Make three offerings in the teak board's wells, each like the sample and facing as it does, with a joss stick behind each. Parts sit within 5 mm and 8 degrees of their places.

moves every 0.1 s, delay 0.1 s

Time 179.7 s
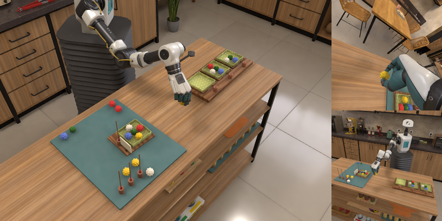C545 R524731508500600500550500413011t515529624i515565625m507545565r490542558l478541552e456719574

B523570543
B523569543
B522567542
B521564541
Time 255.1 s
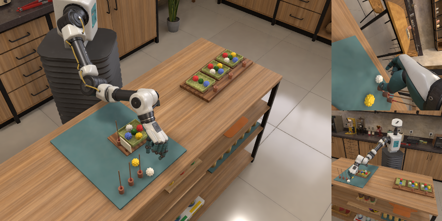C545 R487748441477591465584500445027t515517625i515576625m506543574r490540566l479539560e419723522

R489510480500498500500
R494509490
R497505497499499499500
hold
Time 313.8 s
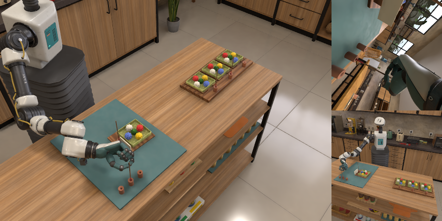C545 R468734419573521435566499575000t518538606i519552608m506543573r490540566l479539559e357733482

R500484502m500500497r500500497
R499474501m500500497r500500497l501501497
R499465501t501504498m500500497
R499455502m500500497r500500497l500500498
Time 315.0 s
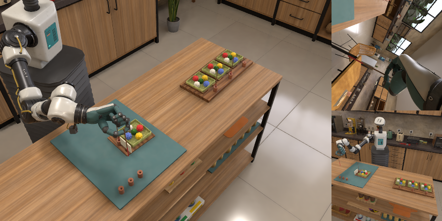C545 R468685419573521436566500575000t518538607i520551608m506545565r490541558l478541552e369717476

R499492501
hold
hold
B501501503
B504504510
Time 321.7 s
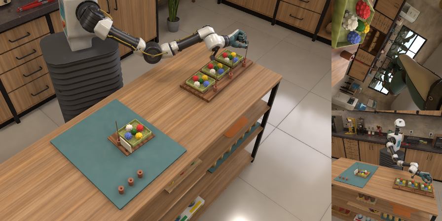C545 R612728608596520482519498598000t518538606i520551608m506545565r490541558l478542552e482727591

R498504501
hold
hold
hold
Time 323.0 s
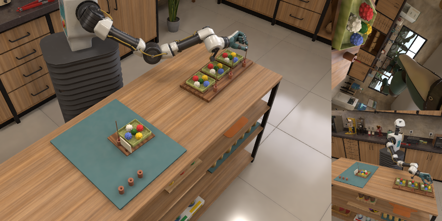C545 R611728608596520482519498598019t517523607i518569608m506544568r491541560l478541554e482727591

R498458500t500498499r500500502
R498455501m500499502l500500502
R498455500m500500501r499500502
R498463500m500500501r499500502
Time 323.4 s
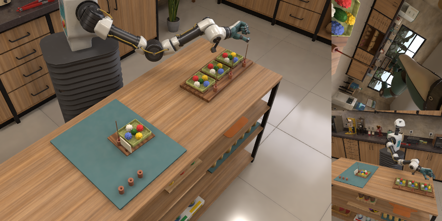C545 R611712608596520482519498598029t516517607i516578607m506544573r491541563l478540557e485723592

R499471500r500500502
R499483501l501499501
Rr500500501
hold
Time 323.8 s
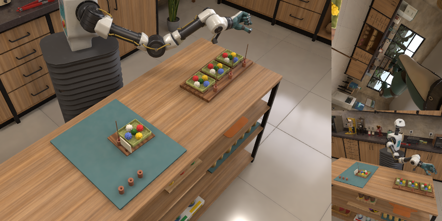C545 R611701608596520482519498598029t516517607i516578607m506544574r490541565l478540559e487718593

hold
hold
hold
hold
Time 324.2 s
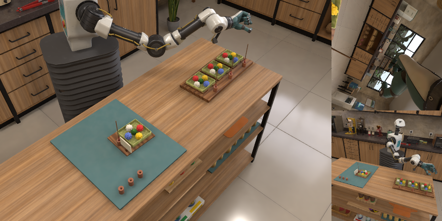C545 R611701608596520482519498598029t516517607i516578607m506544574r490541566l479539559e487718593

hold
hold
hold
hold
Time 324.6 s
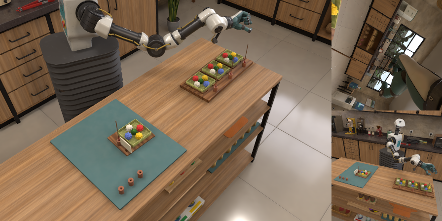C545 R611701608596520482519498598029t516517607i516578607m506544574r490541566l479539559e487718593

done
